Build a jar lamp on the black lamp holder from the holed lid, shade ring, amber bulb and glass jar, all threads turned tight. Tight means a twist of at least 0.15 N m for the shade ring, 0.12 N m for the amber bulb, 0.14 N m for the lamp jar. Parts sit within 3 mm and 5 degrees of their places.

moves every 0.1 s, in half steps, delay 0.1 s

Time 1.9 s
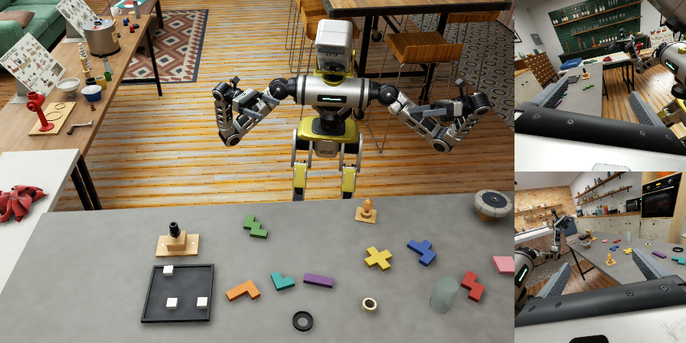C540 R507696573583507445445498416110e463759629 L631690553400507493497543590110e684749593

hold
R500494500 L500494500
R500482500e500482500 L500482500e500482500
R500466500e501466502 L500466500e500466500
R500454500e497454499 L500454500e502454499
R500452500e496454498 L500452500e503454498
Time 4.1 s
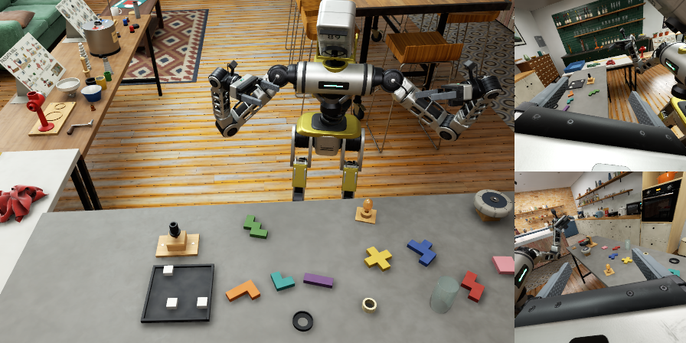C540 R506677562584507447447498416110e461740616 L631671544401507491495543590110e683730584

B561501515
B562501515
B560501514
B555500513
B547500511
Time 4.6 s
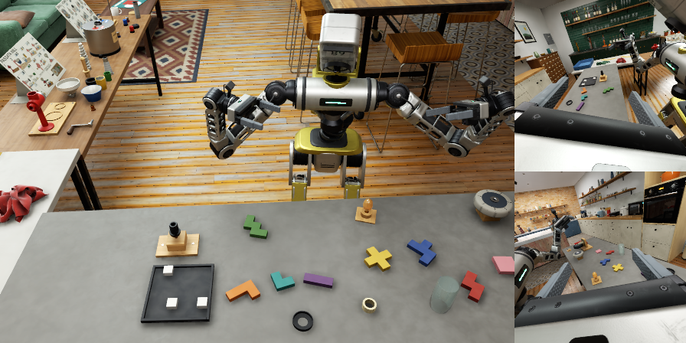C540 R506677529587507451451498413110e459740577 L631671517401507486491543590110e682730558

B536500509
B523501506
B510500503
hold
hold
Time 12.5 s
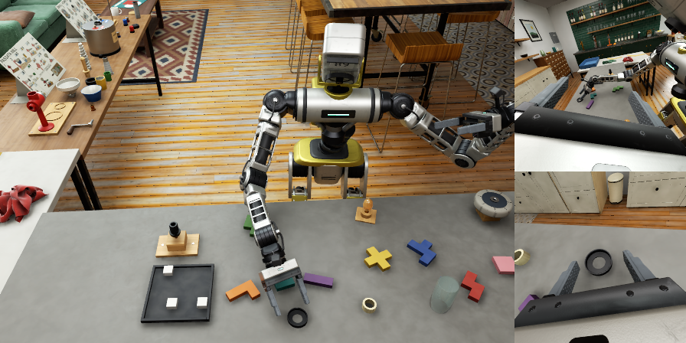C540 R517764412533558425408500460080e490739524 L633671499402507483488543590110e682730544

R515490493
R513506494500498500500
R508514495
R503514498
R500510500
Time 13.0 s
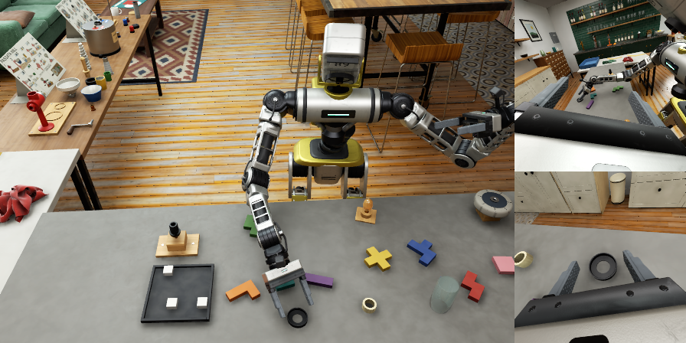C540 R520763410534558426409500458080e492738523 L633671499402507483488543590110e682730544

hold
R500502500
hold
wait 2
R503510493500500500497
R506520487500500500492
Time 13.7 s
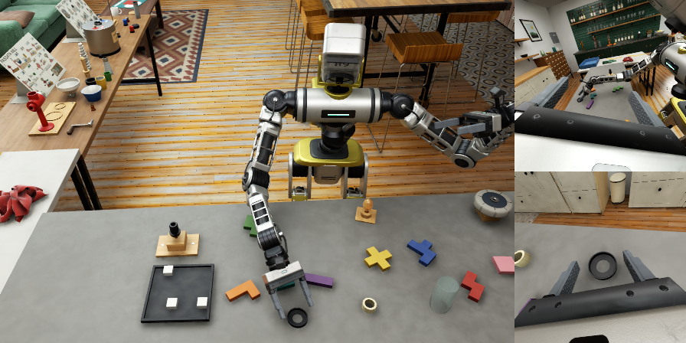C540 R520764410534558426409500459080e492738523 L633671499402507483488543590110e682730544

R505524490
R502522496
R500514500
hold
hold
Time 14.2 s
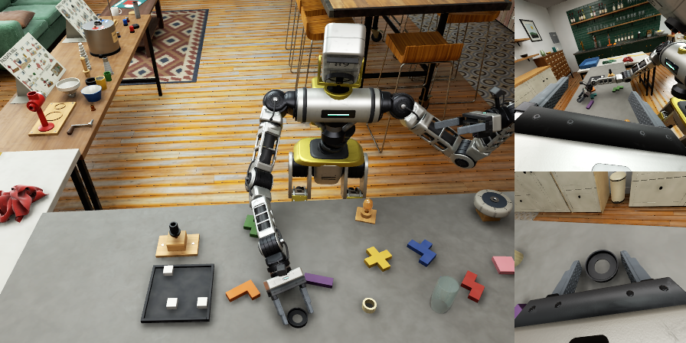C540 R521769409534558426409500458072e495737521 L633671499402507483488543590110e682730544

R498500501500500500473
hold
hold
hold
hold
R500490500
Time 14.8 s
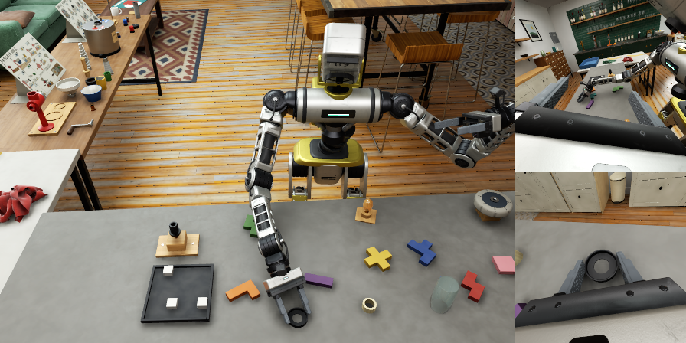C540 R521770409534557426409500458058e494737521 L633671499402507483488543590110e682730544

R500476500
R502464499
R502460499
R500468500
R500476500
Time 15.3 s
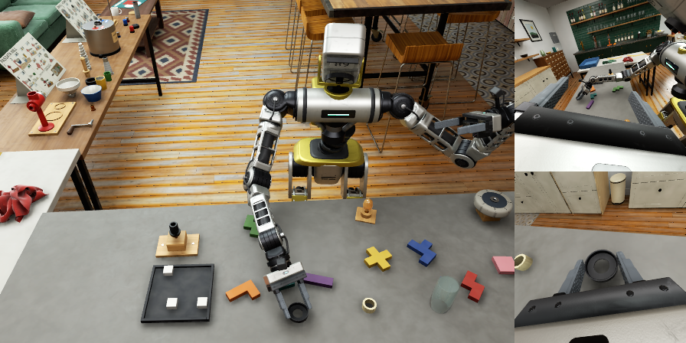C540 R521762409534557425409500459058e493736521 L633671499402507483488543590110e682730544

R500488500
R500494500
hold
hold
hold
R487496509500502500500e495512510
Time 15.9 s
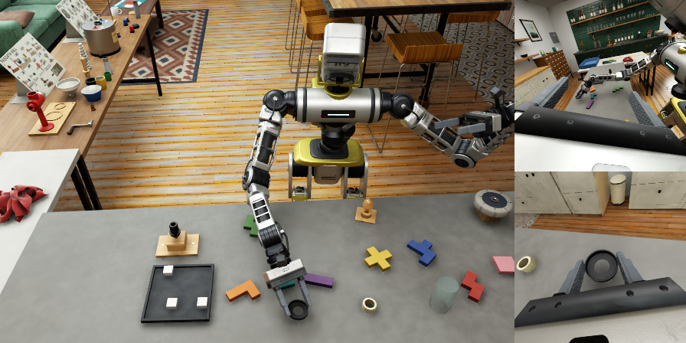C540 R521760409534557426409500458058e492735521 L633671499402507483488543590110e682730544

R469492522500506500500
R450488537502512499500
R437482546502514499500
R423478554503516501500
R412478563503520501500
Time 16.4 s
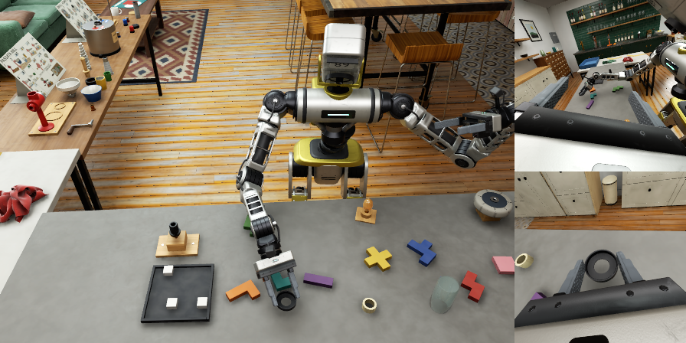C540 R513758415529558424407500464057e485741528 L633671499402507483488543590110e682730544

R409476566503520501500
R409476566503520501500
R409476566502520499500e452506559
R407476567500520500500
R406476565501520502500
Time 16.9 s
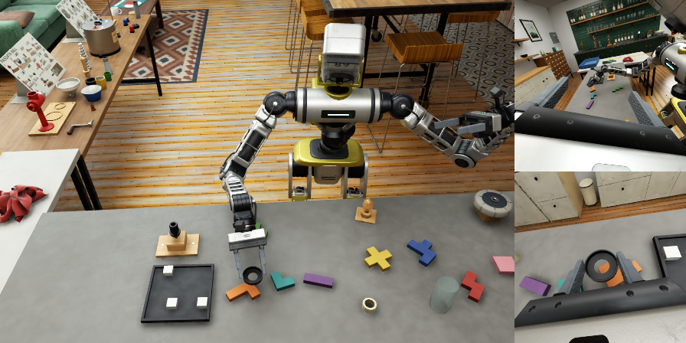C540 R486750434513559421401501484057e469744544 L633671499402507483488543590110e682730544

R406476565501520502500
R407476567500522500500
R407474567500522500500
R407474567500520500500
R407476567500520500500e473486562
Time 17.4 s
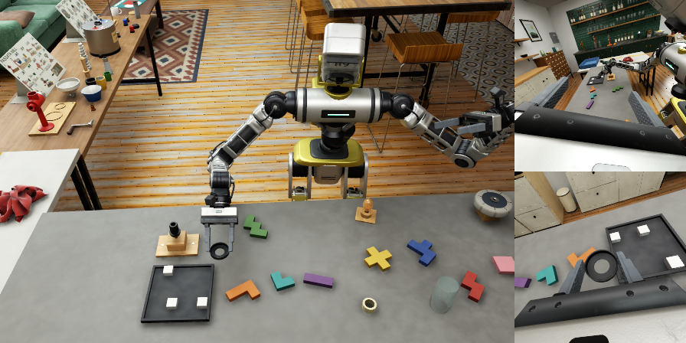C540 R461743452497559420400500504058e457741561 L633671499402507483488543590110e682730544

R406476565497520499500
R406474565497520499500
R409474566498522501500
R414478562498520501500
R428492551498516501500
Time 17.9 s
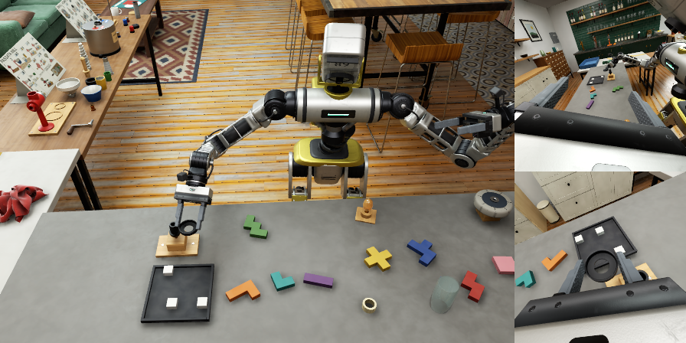C540 R436736470482558421403500522058e451737578 L633671499402507483488543590110e682730544

R446508537498512501500
R471520521498508501500
R490526506
R500518500
R502508499
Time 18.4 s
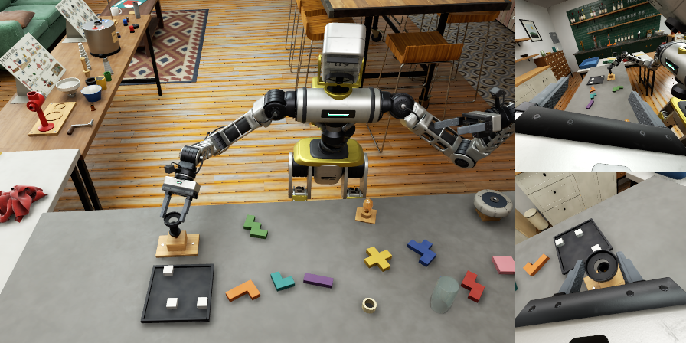C540 R424738479474556422405500531058e453740585 L633671499402507483488543590110e682730544

R500502500
hold
hold
R497508499
R496514498
R496516498
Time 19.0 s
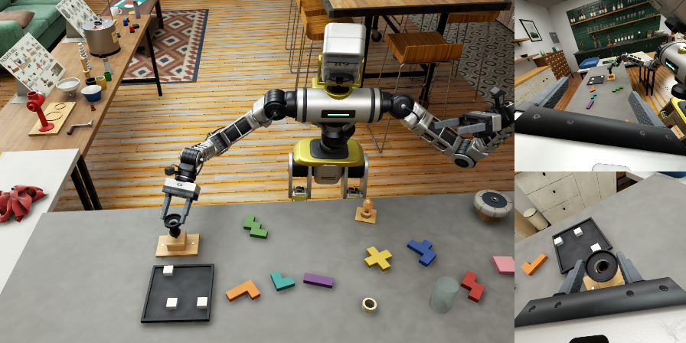C540 R424740479474556422405500531058e453740585 L633671499402507483488543590110e682730544

R497514499
R500518500
R501524502
R500528500
R500528500
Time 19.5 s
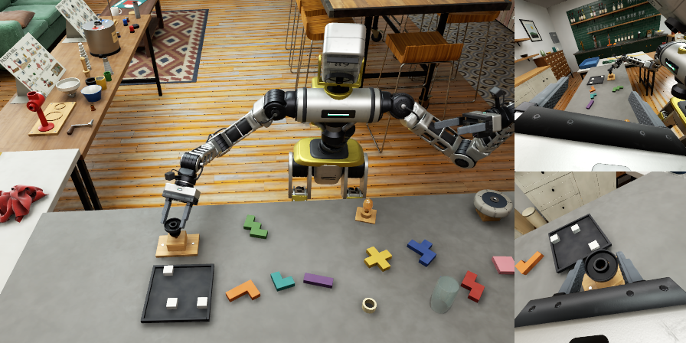C540 R423745478474557422405500531058e455742586 L633671499402507483488543590110e682730544

R500522500
R500516500
hold
hold
hold
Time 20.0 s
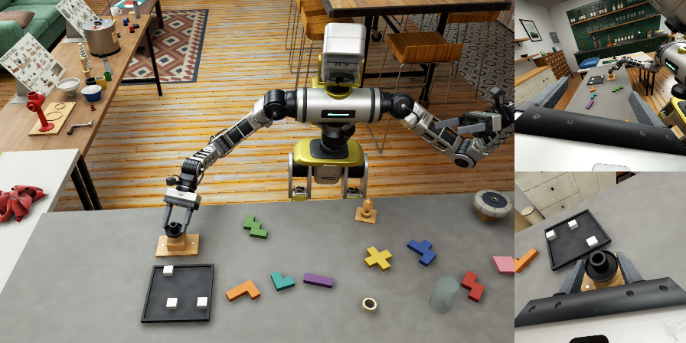C540 R423750478474556422405500531058e457744586 L633671499402507483488543589110e682730544

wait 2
R500504500502500499514
hold
R500498500
hold
R500488500500500500504
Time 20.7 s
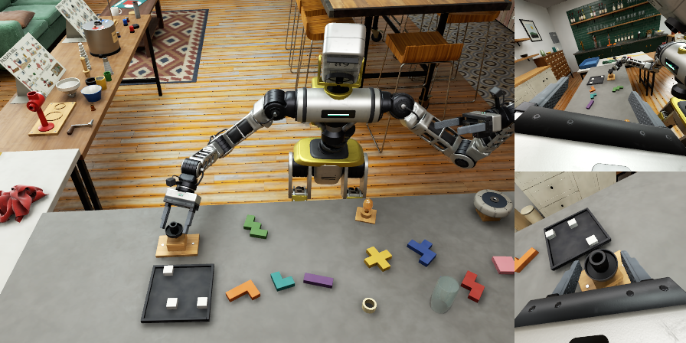C540 R423751478474557422405500531072e457744586 L633671499402507483488543590110e682730544

R500472500
R511454495500498500506
R527442487500494500500
R556456476502488499500
R588488463502482499500
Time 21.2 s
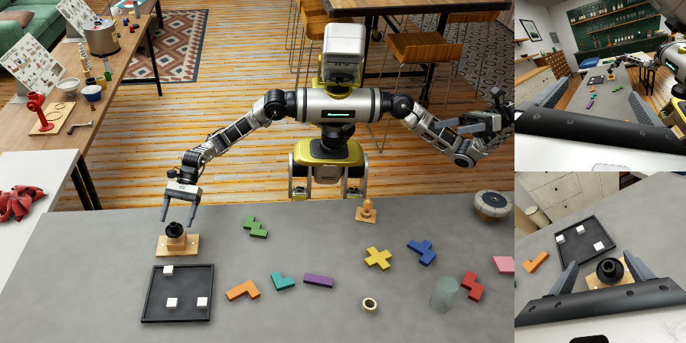C540 R426741477476557421404500529082e454740584 L633671499402507483488543590110e682730544

R608510454502478499497
R615514453503476498500
R616514451503476498500e512512452
R616514451502476499500e520518447
R615514453500476500500e525520446
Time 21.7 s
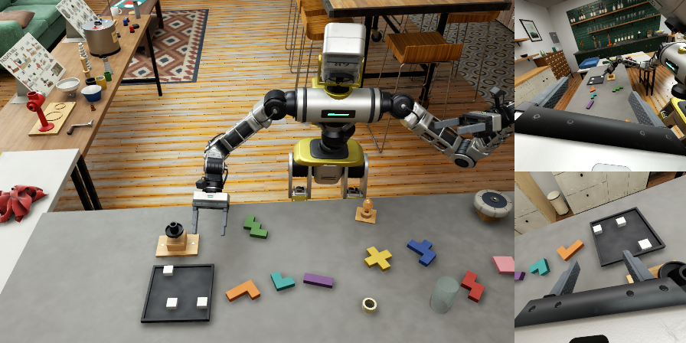C540 R458742464494559420400500508079e454741574 L633671499402507483488543590110e682730544

R616514454499476498500
R616514454501476497496
R615514453501476497500
R615514453499474498500
R614514455497474499500
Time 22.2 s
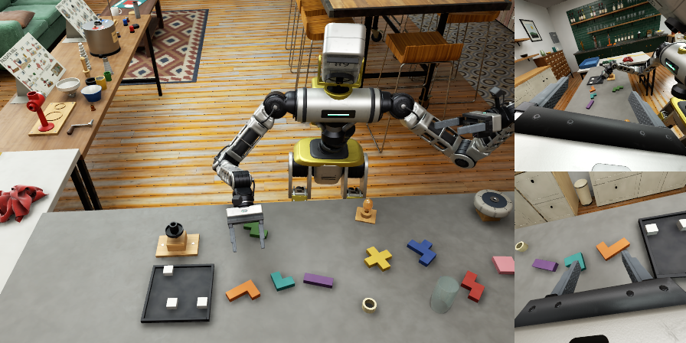C540 R489746451512560421401501486075e463746558 L633671499402507483488543590110e682730544

R614514455497476499500
R614514455498478497500
R614512455496476498496
R614512455496476498500
R613512454496476498495e566500448
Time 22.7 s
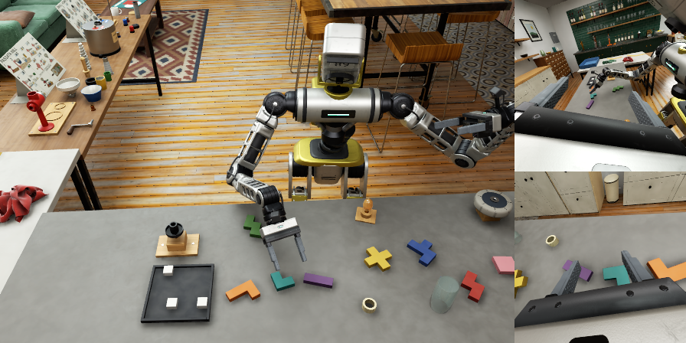C540 R518750440529558424406502465075e476748542 L633671499402507483488543590110e682730544

R613514454496478498500
R614514455496478498500
R614512455493478497500
R612514456493478497500
R609514456495478496500
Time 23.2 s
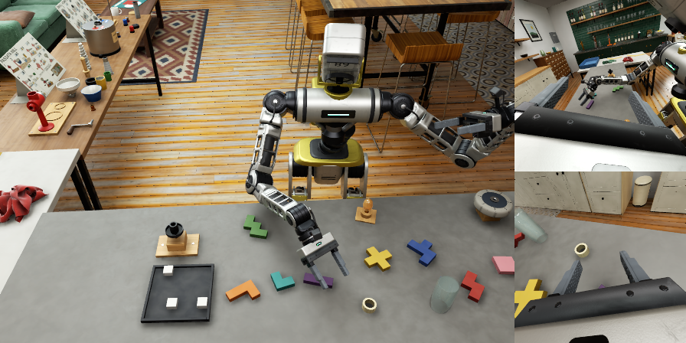C540 R553754426548554431417501444070e495745528 L633671499402507483488543590110e682730544

R598516461495480496497
R578522469495484496500
R547530481496490498500
R518532491
R502526496
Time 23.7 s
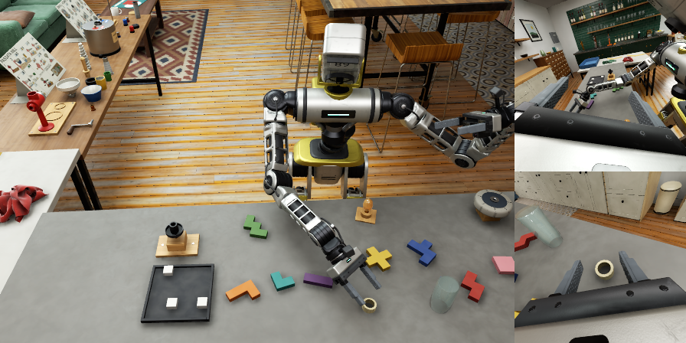C540 R574759418559550437427500432067e511737518 L633671499402507483488543590110e682730544

R497516499
hold
hold
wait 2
R504508495
R506516491498500501492
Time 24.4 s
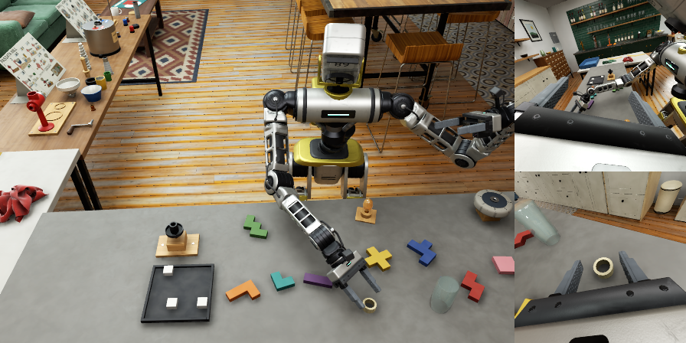C540 R573762418559550436426501432067e512737519 L633671499402507483488543590110e682730544

R506520491
R502522496501500502494
R499520498
R500518500
hold
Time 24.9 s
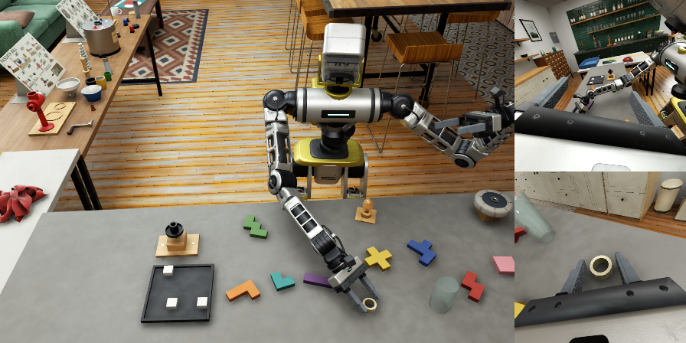C540 R574767416558550436426500432052e515736518 L633671499402507483488543590110e682730544

R501504502499500498475
hold
hold
hold
R500498500
R500482500
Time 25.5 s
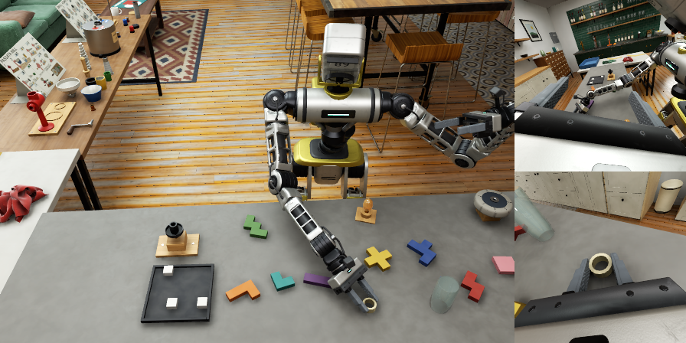C540 R574769416559550436426500432038e515736518 L633671499402507483488543590110e682730544

R496462500
R475450509501504502500
R446448520504510502500e453524519
R419460533506518501500e438536533
R398474542506524501500e425540543
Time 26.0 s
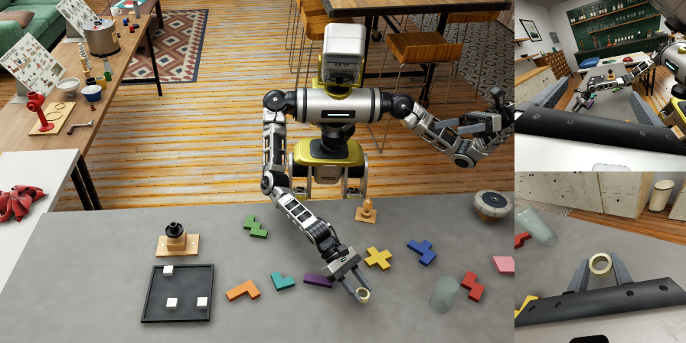C540 R569759419556551435424500435038e508739520 L633671499402507483488543590110e682730544

R389482545504524502500e424536549
R386482545504524502500e430528550
R386480545504526502500e434520549
R384482546504526502500e437516550
R384482546503524501500e440512551
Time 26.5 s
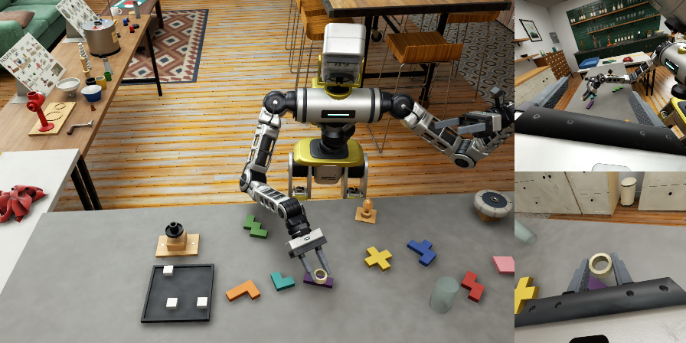C540 R536752432536555425410500457038e489747533 L633671499402507483488543590110e682730544

R384482546503524501500
R387482546503526501500
R387480546503526501500
R384480546501526502500
R383480547501526502500
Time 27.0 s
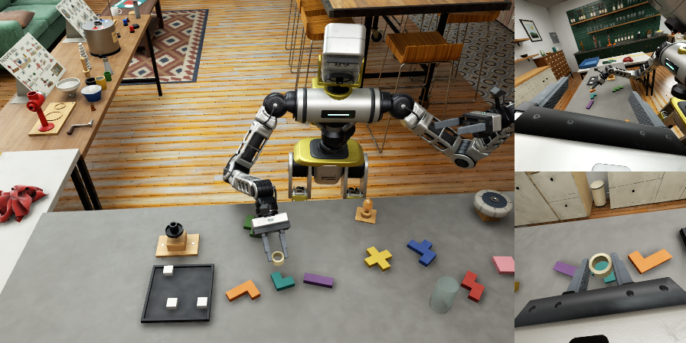C540 R505747445517557420402500479038e473749547 L633671499402507483488543590110e682730544

R385482547500526500500
R385482547498526501500
R384480546498526501500e464486559
R384480546498526501500e470486557
R385480547498526501500e473484558
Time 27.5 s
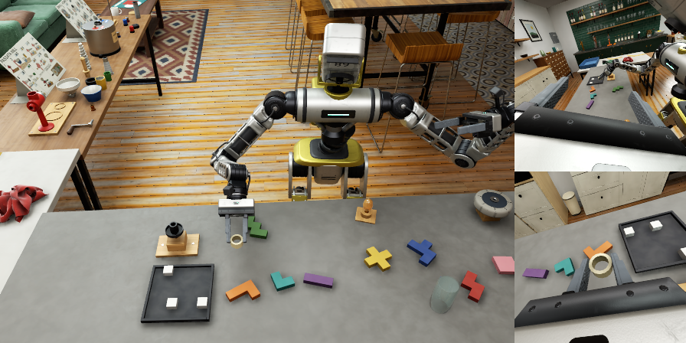C540 R473741458497556417400500503038e460745563 L633671499402507483488543590110e682730544

R384480549498526501500e476486556
R384480549496526500500
R385480547496526500500
R387478549497526502500
R390482547497524502500
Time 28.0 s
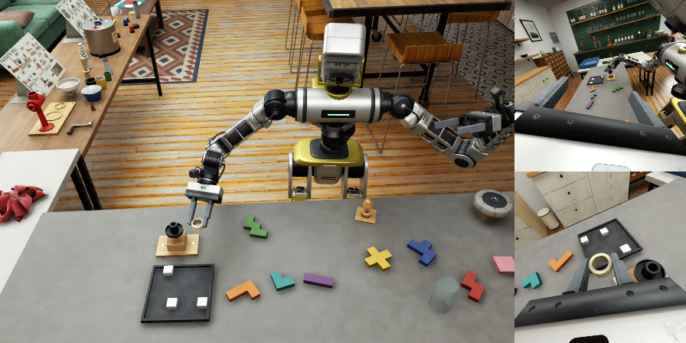C540 R442735471477553418404500527038e454742578 L633671499402507483488543590110e682730544

R407494541496520500500
R430506531496516500500
R460518516497510502500
R486526504
R500520500
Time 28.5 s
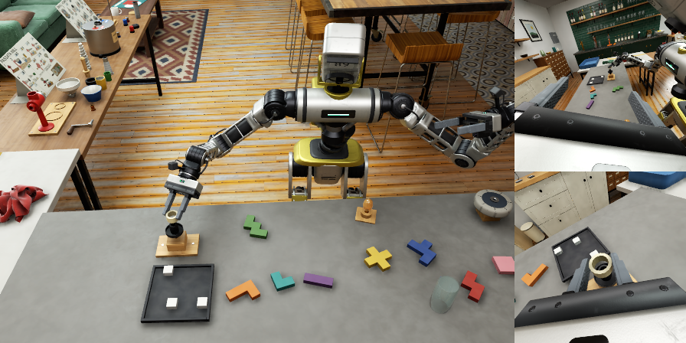C540 R424736479465550421409500540038e455742585 L633671499402507483488543590110e682730544

R502510499
hold
hold
hold
R498506497
R497512495
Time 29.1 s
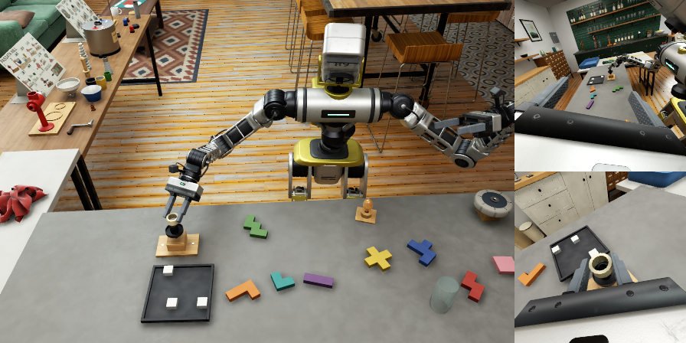C540 R424738479465550421409500540038e456744585 L633671499402507483488543590110e682730544

R500514496
R501514497
R500516500
R498520501
R500522500
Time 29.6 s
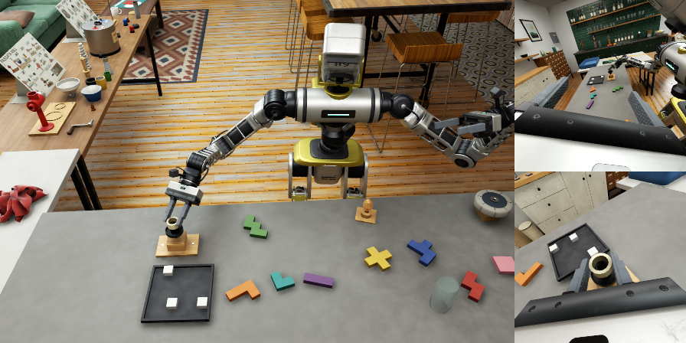C540 R423742478465550421409500540038e457745586 L633671499402507483488543590110e682730544

R500524500
R500520500
R500514500
hold
R500504500
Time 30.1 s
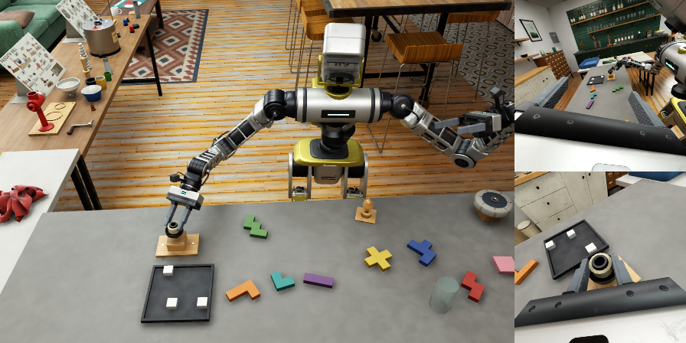C540 R423747478465550421409500540038e459747587 L633671499402507483488543590110e682730544

hold
hold
R500504500502500499513
hold
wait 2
R500500500505500497500
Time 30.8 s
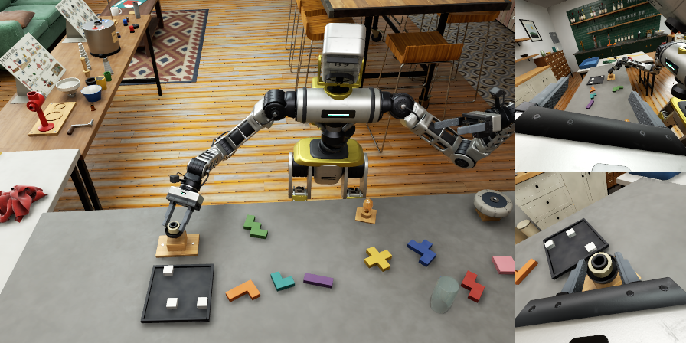C540 R423748478465550421409500540051e459747586 L633671499402507483488543590110e682730544

R500500500515500493500
R502500499527500487500
R503500501541500483500
R501500502551500479500
R499500503553500475500
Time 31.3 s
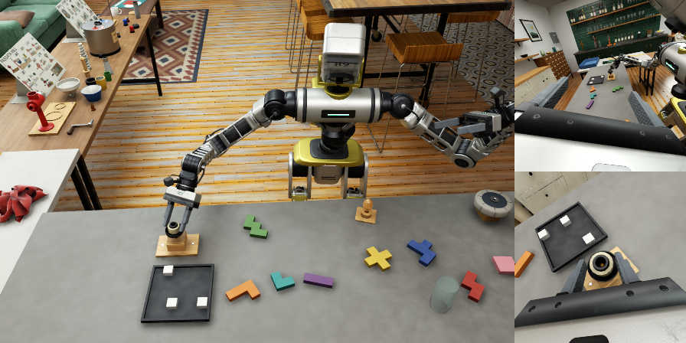C540 R424748478472572436409500540051e452739580 L633671499402507483488543589110e682730544

R500500504554492477500
R502500506554476480500e488446415
R502500506552458485500
R504500502548438490500
R503498501543420496500
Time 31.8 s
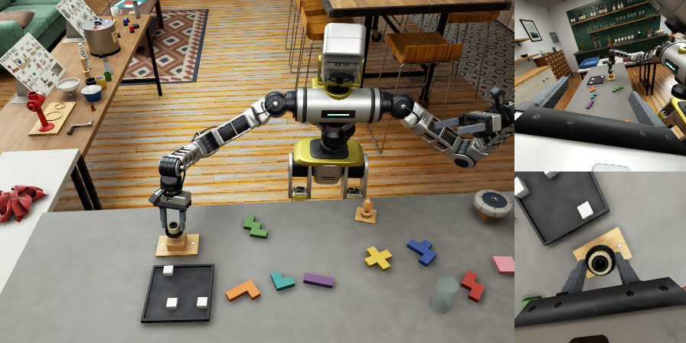C540 R424748480495597478402499518051e446722559 L633671499402507483488543590110e682730544

R503498501535406503500
R499498503523418506476
R498498501509458503500
R500500500503510501500
R500500500500560500500
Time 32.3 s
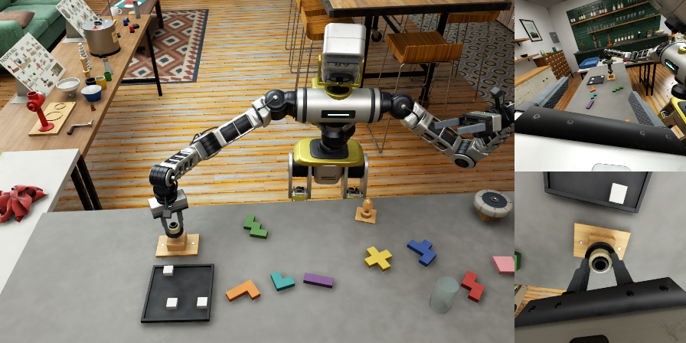C540 R424748480500600500408500460038e449713545 L633671499402507483488543590110e682730544

R500500500500592500500
R500500500500602500500e498496501
R500500500500604500500
R500500500500606500500
R500500500500606500500e499500503
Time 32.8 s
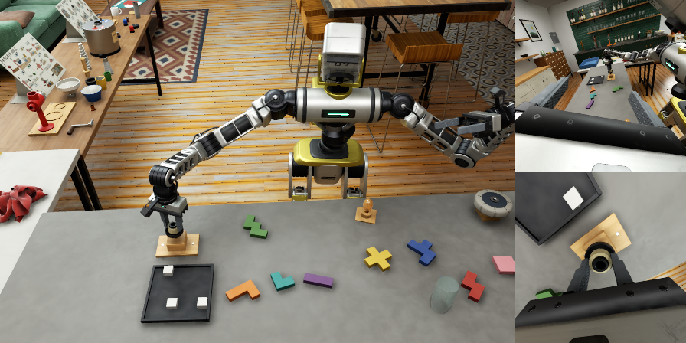C540 R424748480500600500411500545038e449713544 L633671499402507483488543590110e682730544

R502500499500604500500
R502500499500604500500
R502500499500606500500e498498501
R502500499500606500500
R502500499500606500500
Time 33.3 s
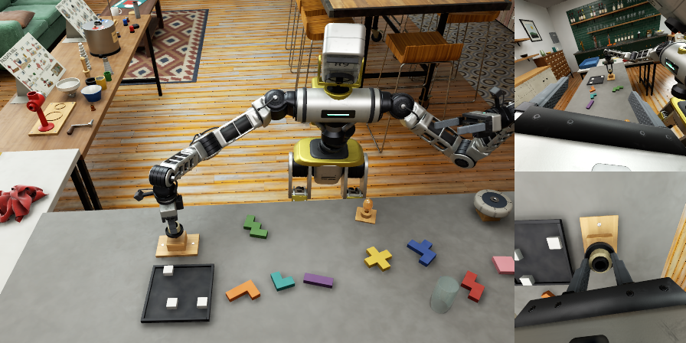C540 R424748480500600500490500599038e449714544 L633671499402507483488543590110e682730544

R502500499500604500500e498496501
R502500499500604500500
R502500499500606500500
R502500499500606500500e499498503
R502500499499604498500
